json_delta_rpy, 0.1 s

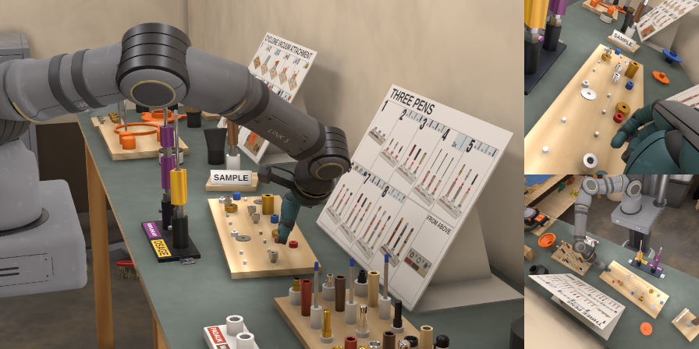R 501 64 840, -31 11 -95, 33 94 0, 16, tips 14 19 90, 14 59 92, 5 37 62. Base. Camera 91 -1221 1339, 27 92 -28, 96 -29 -1

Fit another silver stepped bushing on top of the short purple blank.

{"arm": {"position": {"x": -1.9, "y": 5.7, "z": -7.5}}}
